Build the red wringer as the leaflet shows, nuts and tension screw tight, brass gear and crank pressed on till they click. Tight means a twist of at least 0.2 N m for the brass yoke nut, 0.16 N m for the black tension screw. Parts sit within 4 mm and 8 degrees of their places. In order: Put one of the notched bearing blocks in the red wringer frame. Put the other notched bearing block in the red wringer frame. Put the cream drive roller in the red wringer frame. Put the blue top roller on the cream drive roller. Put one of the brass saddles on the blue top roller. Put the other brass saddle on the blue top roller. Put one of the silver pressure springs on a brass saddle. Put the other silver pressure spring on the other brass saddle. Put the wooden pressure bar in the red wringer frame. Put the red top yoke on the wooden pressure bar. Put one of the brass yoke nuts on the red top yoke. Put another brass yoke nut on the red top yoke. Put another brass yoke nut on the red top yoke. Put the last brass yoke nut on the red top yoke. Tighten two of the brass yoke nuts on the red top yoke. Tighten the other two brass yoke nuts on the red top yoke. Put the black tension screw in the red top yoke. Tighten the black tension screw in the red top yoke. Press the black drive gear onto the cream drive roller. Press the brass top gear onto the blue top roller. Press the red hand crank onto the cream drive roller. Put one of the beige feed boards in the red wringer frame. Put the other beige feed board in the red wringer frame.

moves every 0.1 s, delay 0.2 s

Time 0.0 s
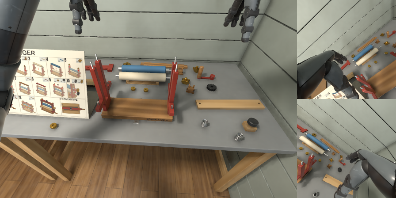C545 R562534355500600500509500600096t517487622i529606624m506607625r482607621e616529271 L454534366500600499491499400096t517513622i529394623m506393625r482393621e408555306 E505545

hold
R500498500 L500498500
R500494500e500494500 L500493500e500493500
R500487500e500486500 L500487500e500487500
R500481499e500481500 L500481499e500482500
R500476499e499479501 L500477499e501478501
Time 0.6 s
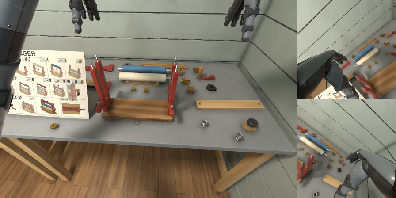C545 R562533355500600500508500600096t517487622i529606624m506607625r482607621e615529271 L454533366500600499491499400096t517513622i529394623m506393625r482393621e409555306 E505545

R500475500e499479501 L500475499e501476501
R500478500e500480500 L500478500e500478500
R500480500e500480500 L500480500e500480500
R500481500e500480500 L500480500e500481500
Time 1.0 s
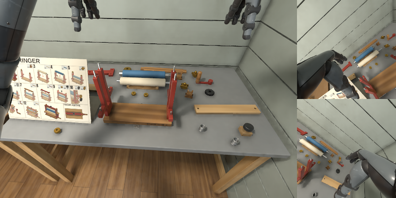C545 R562532355500600500509500600096t517487622i529606624m506607625r482607621e615529272 L454532366500600499491499400096t517513622i529394623m506393625r482393621e409555306 E505545

R500480500e500480500 L500480500e500480500
R500479499e500480500 L500480500e500480500
R500479499e500480500 L500480500e500480500
R500480500e500480500 L500480500e500480500
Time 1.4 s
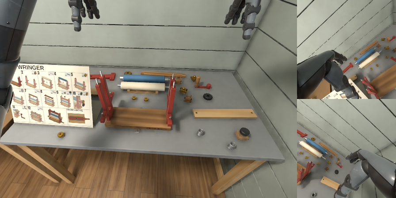C545 R562532355500600500509500600096t517487622i529606624m506607625r482607621e615529272 L454532366500600499491499400096t517513622i529394623m506393625r482393621e409555306 E505545

R500481500e500480500 L500481500e500481500
R500481500e500480500 L500481500e500481500
R500480500e500480500 L500480500e500480500
R500480500e500480500 L500479499e500480500
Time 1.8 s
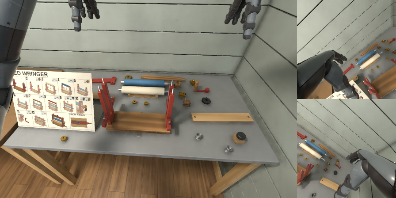C545 R562532355500600500509500600096t517487622i529606624m506607625r482607621e615528272 L454532366500600499491499400096t517513622i529394623m506393625r482393621e409554306 E505545

R500481499e500481500 L500481499e499481499
R500486499e502482499 L500486500e498485499
R500492500e502487498 L499492500e498491499
hold
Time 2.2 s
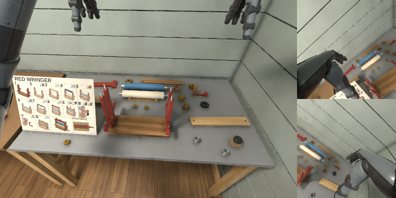C545 R562532355500600500509500600096t517487622i529606624m506607625r482607621e615529272 L454532366500600499491499400096t517513622i529394623m506393625r482393621e409555306 E505545

hold
hold
hold
hold
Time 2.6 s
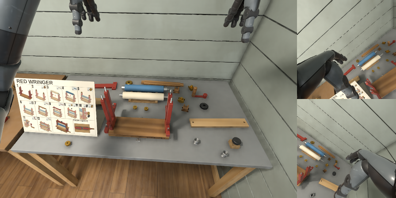C545 R562534355500600500509500600096t517487622i529606624m506607625r482607621e616528271 L454534366500600499491499400096t517513622i529394623m506393625r482393621e408555305 E505545

B503500500
B511500501
B524500502
L501502505 B536500503
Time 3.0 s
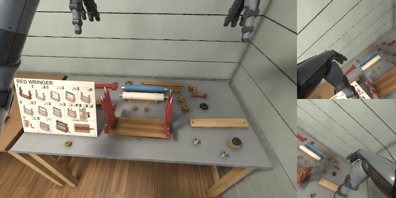C544 R562534355500600500509500600096t517487622i529606624m506607625r482607621e616529271 L454533366500600499491499400096t517513622i529394623m506393625r482393621e408555306 E505545

B546500504
B553500505
B557500506
B556500506
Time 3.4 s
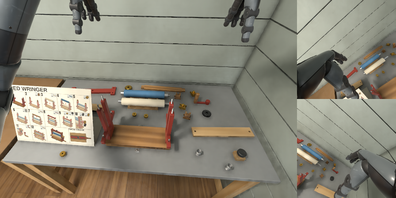C545 R562534355500600500509500600096t517487622i529606624m506607625r482607621e616528271 L454534366500600499491499400096t517513622i529394623m506393625r482393621e408555306 E505545

B552500505
B546500504
B536500503
B524500502
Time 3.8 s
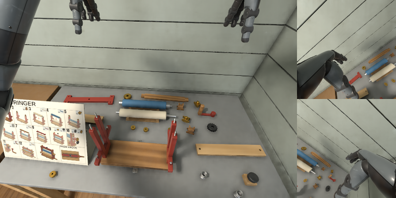C545 R562534355500600500509500600096t517487622i529606623m506607625r482607621e616528270 L454534366500600499491499400096t517513622i529394623m506393625r482393621e409555305 E505545

B512500501
hold
hold
hold
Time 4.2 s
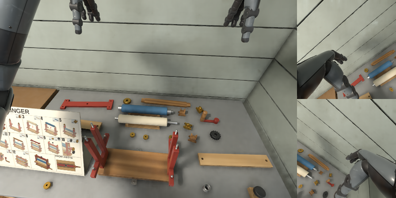C545 R562534355500600499509501600096t517487622i529606623m506607625r482607621e615528271 L454534366500600499491499400096t517513622i529394623m506393625r482393621e409555305 E505545

hold
hold
hold
hold
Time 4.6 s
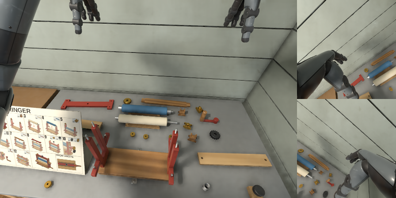C545 R562534355500600500509500600096t517487622i529606623m506607625r482607621e616528271 L454533366500600499491499400096t517513622i529394623m506393625r482393621e409555306 E505545

hold
E497503
E487514
E477525
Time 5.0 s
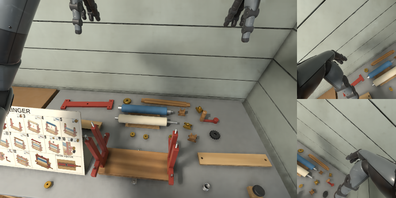C545 R562534355500600500509500600096t517487622i529606623m506607625r482607621e616528272 L454533366500600499491499400096t517513622i529394623m506393625r482393621e409555306 E505545

E477525
hold
hold
hold
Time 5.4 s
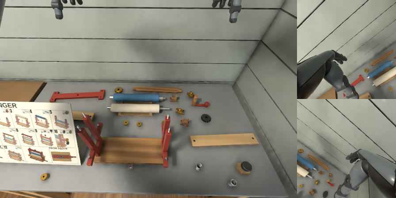C550 R551532361500600500500500600096t517487622i529606623m506607625r482607621e611527282 L442532363500600499500499400096t517513622i529394623m506393625r482393621e402553298 E500550

hold
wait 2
R500501500 L499500499
R500507499t500506502i499494501m500494500r501494500 L497501494500502500500e493501494
R500516498500501500500t500511502i499489501m500488500r501488500 L494502488500504500500e484498487
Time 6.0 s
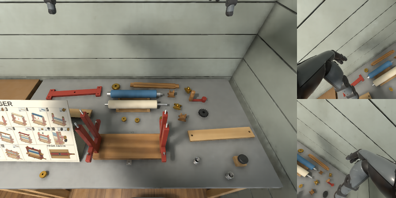C551 R550532362500600500499500600096t517487622i529606623m506607625r482607621e611526283 L441532363500600499501499400096t517513622i529394623m506393625r482393621e402553298 E500550

R499525497500502500500t500511501i499489501m500488500r501488500 L489503480500506500500e475496478
R498532497500503500500t500512500i499488500m500488500r501489500 L485503474500508500500e471496471
R498540497500503500500t500510500i499488500m500488500r501488500 L482504468500511500500e466493460
R499548497500503500500t500512500i499489500m500488500r501488500e505507494 L480506463500513499500e462490447
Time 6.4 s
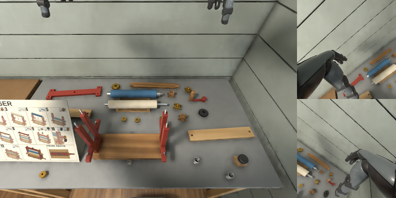C551 R550538361500600500500500600083t517497624i528596625m506597625r483596621e613528282 L439532358499600499495499400096t517513622i529394623m506393625r482393621e395552292 E500550

R499551496500503500500t500513500i499489500m500488500r501488500e508513492 L478506459500513499500e465490440
R499551496501503500500t500504500i500499500m500499500r500495500 L478506458500514500500e473495442
R499552496500504500500t501516498i499491499m500496499r500495500e504509496 L479506458499514500500e484510456
R499552497500504500500t500501500i500497500m500496500e504517498 L478506459499514500500e490520466
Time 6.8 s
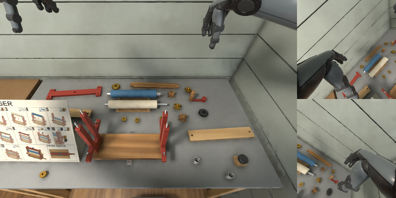C551 R549558360500600500505500600056t517510624i527582625m506583625r484583621e617533278 L430535342500600500477500403096t517513622i529394623m506393625r482393621e380549270 E500550

R499553498500504500500t500503500m500495500e503523499 L477507461499514500500e494520468
R498553497500503500500t500505500i500496500m500498500e502521500 L479507463499513500500e495517469
R498551496500503500500t500499500i500499500m500499500r500499500 L482505468499511500500e497511474
R499552495500504500500i500501500 L485504473499509500500e498509478
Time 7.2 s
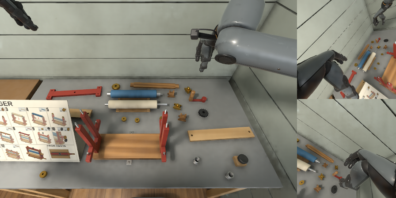C551 R549582358500600500511500599044t517517623i526577625m506578624r485578621e618541277 L421538324500600501457501410096t517513622i529394623m506393625r482393621e375556253 E500550

R499553497501504500500t499496500i500502500 L489503480499506500500e499506484
R499553497501504500500 L492502487499504500500e499505488
R499552497500503500500 L495501494
R499552497500503500500 L498501498
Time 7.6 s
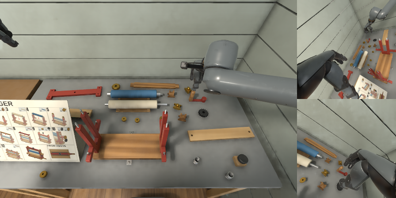C550 R548608357500600500517500598044t517517623i526577625m506577624r485577621e618554279 L414540311500600501444501417096t517513622i529394623m506393625r482393621e374562242 E500550

R499551496500504500500
R499549496500504500500e493523503
R499542497
R499534497501502500500
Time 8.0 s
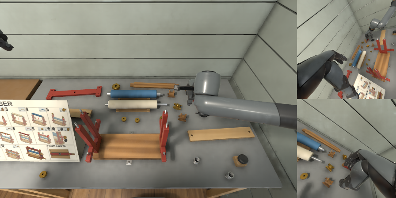C551 R547630355500600500523500597044t517516623i526577625m506577624r485577621e615565280 L413540310500600500443500418096t517513622i529394623m506393625r482393621e374562242 E500550

R499525498
R500517499500501500500
R500509499
R500503499
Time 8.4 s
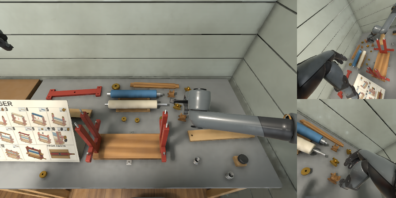C551 R547643354500600500525500597044t517516623i526577625m506577624r485577621e613571280 L413540310500600500443500418096t517513622i529394623m506393625r482393621e374561242 E500550

hold
hold
R499506501
R498513502
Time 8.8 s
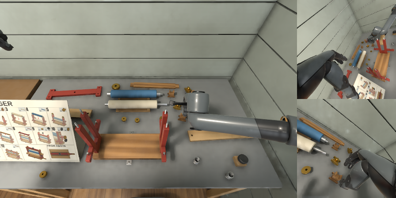C551 R547646354500600500526500597044t517516623i526577625m506577624r485577621e613572280 L413540310500600500443500418096t517513622i529394623m506393625r482393621e374561242 E500550

R496519502
R495522503500500501500
R496522502
R498519502e493508503
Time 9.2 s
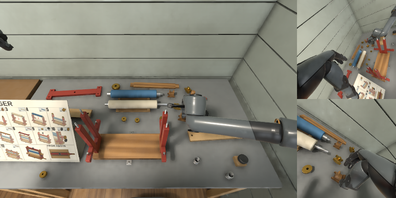C551 R546652355500600500526500597044t517516623i526577625m506577624r485577621e611575281 L413540310500600500443500418096t517513622i529394623m506393625r482393621e374561242 E500550

R499517501
R499515500
R500515500
R500515500
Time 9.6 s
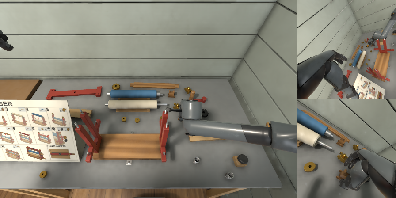C551 R545661356500600500526500597044t517516623i526577625m506577624r485577621e607581281 L413540310500600500443500418096t517513622i529394623m506393625r482393621e374562242 E500550

R499514499
R500511499
R500506500
Rt501501500
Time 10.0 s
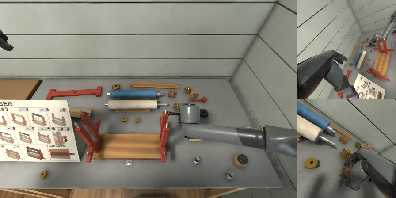C550 R544667356499600500526500597045t516516623i526576625m506577624r485577621e606584281 L413540310500600500443500418096t517513622i529394623m506393625r482393621e374562242 E500550

Rt501506500i500495500m500495500r501494500
Rt501512500i499489500m500489500r501489500
Ri499488500m500488500r501488500
Rt501512500i499489500m500490500r501494500
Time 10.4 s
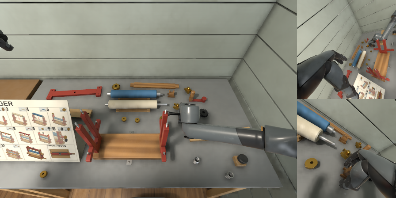C550 R544667357499600500526500597040t516517624i526574625m506573624r485572621e606584282 L413540310500600500443500418096t517513622i529394623m506393625r482393621e374562242 E500550

Rt501511500m500495500r500495500
Rt501505499i500498500m500499500
Rt502511498i500496499m500499499r501494500
Rt502516496i500494498m500497499
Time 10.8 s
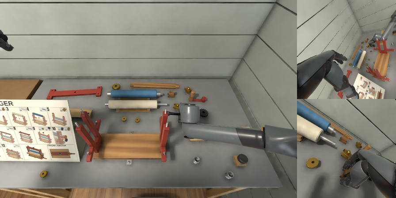C550 R544666356499600499526501597027t515521624i525564625m506564625r486564621e606584282 L413540310500600500443500418096t517513622i529394623m506393625r482393621e374562243 E500550

Rm500497499
Rt502517496i499493498m500496499r500497499
R502503500t502516497r500496499
R502498500
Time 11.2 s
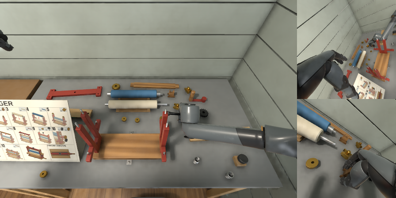C550 R544667356499600499526501597024t516523624i525563624m506563624r486562622e606584282 L413540310500600500443500418096t517513622i529394623m506393625r482393621e374562242 E500550

R501492501
R500487501
R500483500e505489503
R500480500
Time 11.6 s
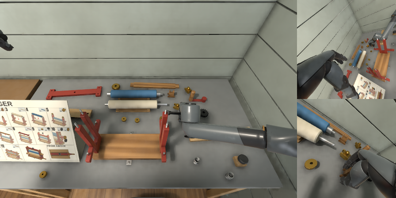C551 R544664356499600500526501597023t517523624i525563625m506563624r486561622e606582281 L413540310500600500443500418096t517513622i529394623m506393625r482393621e373562242 E500550

R500481500
R501485500
R500491500
R500496500t500515497r500496498
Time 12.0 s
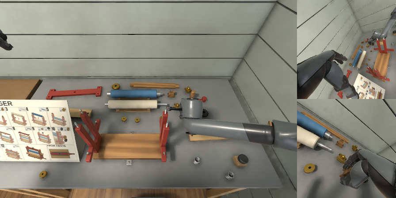C551 R545656356499600500526500597023t517523624i525563625m506563624r486561622e609578282 L413540310500600500443500418096t517513622i529394623m506393625r482393621e374561242 E500550

hold
hold
hold
R500493500500499500500r500498499
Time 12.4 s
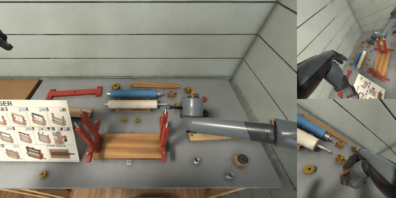C551 R545655356499600500526500597023t516523624i525563625m506563624r486561621e609577282 L413540310500600500443500418096t517513622i529394623m506393625r482393621e374561242 E500550

R500484500500497500500
R500475500500495500500
R500468500500493500500
R500459500500492500500e511473498
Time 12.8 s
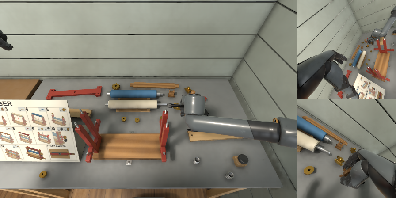C551 R545648356499600500522500598023t516523624i525563625m506563624r486562621e611574281 L413540310500600500443500418096t517513622i529394623m506393625r482393621e374561242 E500550

R500453500499491500500e512468497
R500449501500490500500e511467496
R500449500500489500500
R500449500499489500500t499514497
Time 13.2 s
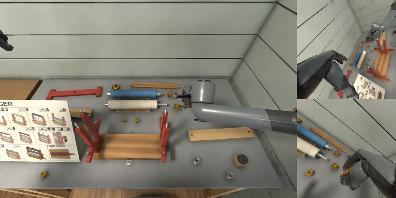C551 R545629356500600500508500600023t516523624i525563625m506563624r486562621e616561279 L413540310500600500443500418096t517513622i529394623m506393625r482393621e374562242 E500550

R499449501499489500500
R498448502500489500500
R496449504500487500500
R491453507500485500500
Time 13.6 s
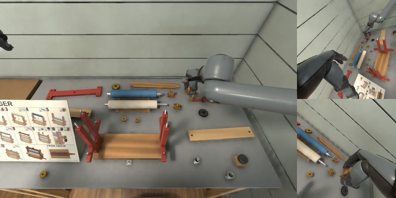C551 R544606356500600500491500600023t515523624i525563625m506563624r486562621e619549276 L413540310500600500443500418096t517513622i529394623m506393625r482393621e374562242 E500550

R487457510500484500500
R483466514499483500500e492488513
R480475517499483500500e488491518
R477485518500483501500e486500521
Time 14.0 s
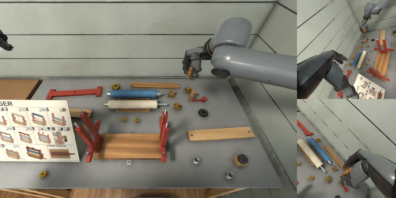C550 R539588360500600500466500594023t515523624i525563625m506563624r486562621e617542279 L413540310500600500443500418096t517513622i529394623m506393625r482393621e374562242 E500550

R475492519500482501500e484506523
R475496518500482500500e482504523
R476499515501483500500
R478500510501483500500
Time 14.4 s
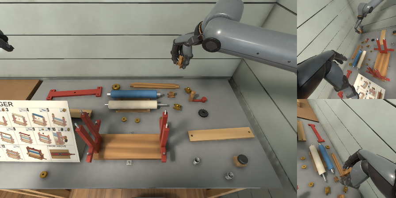C551 R529584367499600499445501584023t515523624i525563625m506563624r486562621e612542286 L413541310500600500443500418096t517513622i529394623m506393625r482393621e374562242 E500550

R481500504501483500500
R484499497500483501500
R487499491500482501500
R490500485500482500500t501515497
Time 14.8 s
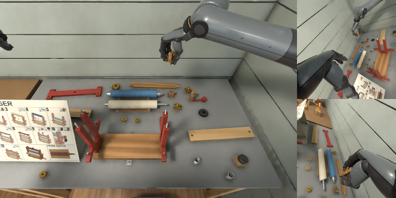C551 R519583370499600499423500563023t515523624i525563625m506563624r486562621e604544295 L413540310500600500443500418096t517513622i529394623m506393625r482393621e374561242 E500550

R492500479500483500500
R495500473500483500500
R497500468500483500500
R499500466500483500500e510497490
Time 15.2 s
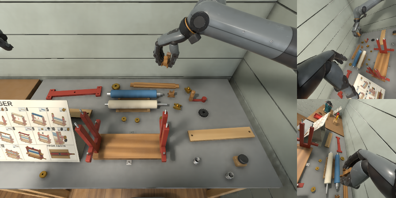C551 R516583363500600499410500543023t515523624i525563625m506563624r486562621e604545295 L413540310500600500443500418096t517513622i529394623m506393625r482393621e374561242 E500550

R500500467500484500500
R499500472499486500500
R499500477499488500500
R500500483499492500500
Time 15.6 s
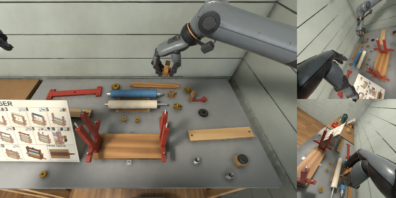C550 R515583348499600500401499517023t515523624i525563625m506563624r486562621e609545291 L413540310500600500443500418096t517513622i529394623m506393625r482393621e373561242 E500550

R500500488499494500500
R500499494
R500500498
hold
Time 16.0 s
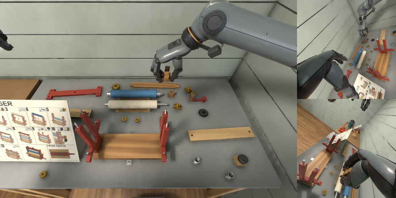C551 R515583342499600500400499507023t515523624i525563625m506563624r486562621e610545290 L413540310500600500443500418096t517513622i529394623m506393625r482393621e374561242 E500550

hold
B499500500
B491500500
B476500500
B461500500
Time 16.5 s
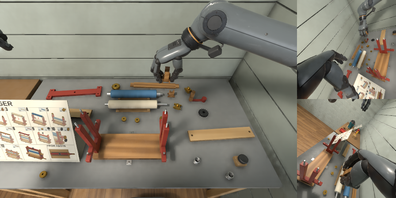C551 R515583342499600499400499507023t515523624i525563625m506563624r486562621e610545289 L413540310500600500443500418096t517513622i529394623m506393625r482393621e374561242 E500550

B452500500
B450500500
B455500500
B467500500
